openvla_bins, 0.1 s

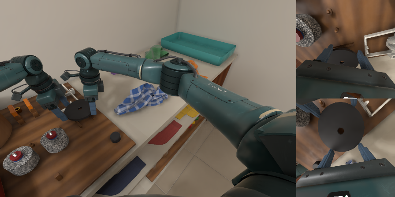R -231 28 597, -15 77 62, -28 -64 72, 76. L -337 49 572, 15 71 69, -30 -63 72, 75. Base. Camera 1330, 0 -75 -66

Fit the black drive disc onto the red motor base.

139 122 121 128 128 128 169 138 121 121 128 128 128 169 128 128 128
